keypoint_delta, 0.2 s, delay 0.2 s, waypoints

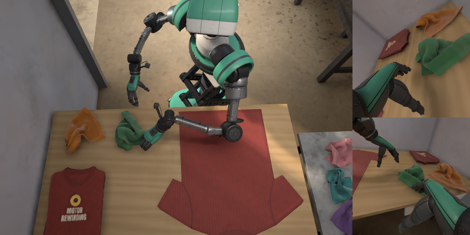R -196 1296 695, 38 87 -32, -52 -9 -85, 96, tips 15 -12 123, 21 106 124, 4 106 125, -13 107 122, -28 104 102. L -129 1293 437, 0 100 0, 86 0 50, 96, tips 15 12 123, 21 -106 124, 4 -106 125, -13 -107 122, -28 -104 102. Base. Camera 2176, 0 92 40, 100 0 0

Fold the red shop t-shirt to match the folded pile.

R614464416449520542535504514 L500500500500499500500499500 B500500500
